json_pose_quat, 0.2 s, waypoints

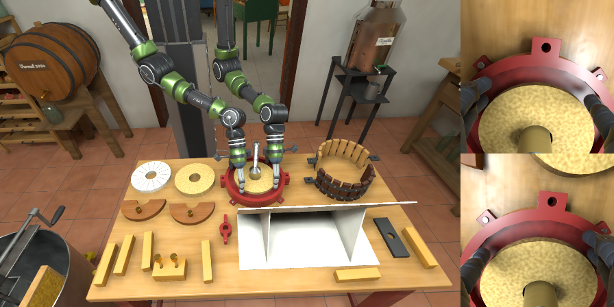R 455 233 58, 0 -3 -100, -98 -18 1, 113, tips 0 -66 146, 12 61 147, -12 67 147. L 442 371 59, -1 2 -100, 100 -1 -1, 112, tips 0 66 146, 12 -61 147, -12 -66 146. Base. Camera 1039 206 730, -73 0 -68, 4 100 -3
{"right": {"position": [0.455, 0.233, 0.058], "rotation": [0.013, 0.767, -0.641, 0.009], "gripper": 0.113, "thumb": [0.000, -0.066, 0.146], "index": [0.012, 0.061, 0.147], "middle": [-0.012, 0.067, 0.147]}, "left": {"position": [0.442, 0.371, 0.059], "rotation": [0.010, -0.709, -0.705, -0.005], "gripper": 0.112, "thumb": [0.000, 0.066, 0.146], "index": [0.012, -0.061, 0.147], "middle": [-0.012, -0.066, 0.146]}, "base": [0.000, 0.000, 0.000]}

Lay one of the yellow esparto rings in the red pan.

{"right": {"position": [0.456, 0.221, 0.060], "rotation": [0.011, 0.766, -0.643, 0.010], "gripper": 0.123, "thumb": [0.000, -0.071, 0.146], "index": [0.012, 0.068, 0.147], "middle": [-0.012, 0.070, 0.146]}, "left": {"position": [0.441, 0.382, 0.061], "rotation": [0.011, -0.711, -0.703, -0.006], "gripper": 0.124, "thumb": [0.000, 0.071, 0.146], "index": [0.012, -0.070, 0.147], "middle": [-0.012, -0.071, 0.146]}}
